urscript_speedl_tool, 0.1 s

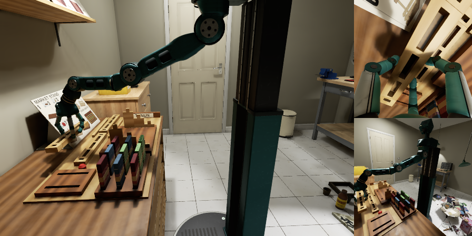R -510 357 871, 0 100 0, 100 0 3, 61, tips 0 -42 156, 32 19 152, -32 19 153. Base. Camera 472, -1 32 95, 100 3 0

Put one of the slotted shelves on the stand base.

speedl(in_tool([0.000, 0.000, 0.000, 0.00, 0.00, 0.00]), a=5)
rq_move(175)
set_thumb([0.000, 0.000, 0.000])
set_index([0.000, 0.000, 0.000])
set_middle([0.000, 0.000, 0.000])
set_base([0.000, 0.000, 0.00])
